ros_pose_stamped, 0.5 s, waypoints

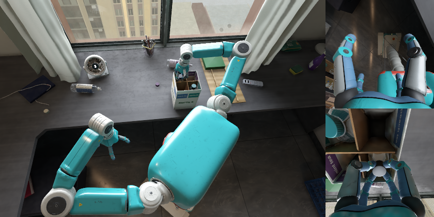R 367 -407 994, 5 0 -100, 100 0 5, 23, tips 0 -20 122, 18 0 122, 0 17 122, -18 0 122. L 340 201 1078, -1 -1 -100, 72 -69 0, 126, tips 0 71 123, 71 0 123, 0 -71 123, -71 0 123. Base. Camera -2 305 1930, 28 -41 -87, -78 -62 4
right_pose: {position: {x: 0.3667, y: -0.4070, z: 0.9939}, orientation: {x: 0.706, y: 0.708, z: 0.019, w: 0.019}}
right_gripper: {position: 0.0232}
right_thumb: {thumb_x: 0.0000, thumb_y: -0.0197, thumb_z: 0.1220}
right_index: {index_x: 0.0185, index_y: 0.0000, index_z: 0.1221}
right_middle: {middle_x: 0.0000, middle_y: 0.0170, middle_z: 0.1224}
right_ring: {ring_x: -0.0184, ring_y: 0.0000, ring_z: 0.1218}
left_pose: {position: {x: 0.3399, y: 0.2012, z: 1.0780}, orientation: {x: 0.919, y: 0.394, z: -0.006, w: 0.004}}
left_gripper: {position: 0.1261}
left_thumb: {thumb_x: 0.0000, thumb_y: 0.0709, thumb_z: 0.1231}
left_index: {index_x: 0.0707, index_y: 0.0000, index_z: 0.1232}
left_middle: {middle_x: 0.0000, middle_y: -0.0712, middle_z: 0.1230}
left_ring: {ring_x: -0.0711, ring_y: 0.0000, ring_z: 0.1233}
base: {forward: 0.0000, left: 0.0000, turn_left: 0.000}

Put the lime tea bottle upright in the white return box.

right_pose: {position: {x: 0.3670, y: -0.4093, z: 0.9886}, orientation: {x: 0.705, y: 0.708, z: 0.019, w: 0.019}}
right_gripper: {position: 0.0086}
right_thumb: {thumb_x: 0.0000, thumb_y: 0.0071, thumb_z: 0.1042}
right_index: {index_x: -0.0155, index_y: -0.0080, index_z: 0.0981}
right_middle: {middle_x: 0.0010, middle_y: -0.0090, middle_z: 0.1054}
right_ring: {ring_x: 0.0147, ring_y: -0.0080, ring_z: 0.0978}
left_gripper: {position: 0.1259}
left_index: {index_x: 0.0716, index_y: 0.0000, index_z: 0.1226}
left_middle: {middle_x: 0.0000, middle_y: -0.0715, middle_z: 0.1226}
left_ring: {ring_x: -0.0716, ring_y: 0.0000, ring_z: 0.1226}
base: {forward: 0.0001, left: 0.0000, turn_left: 0.000}
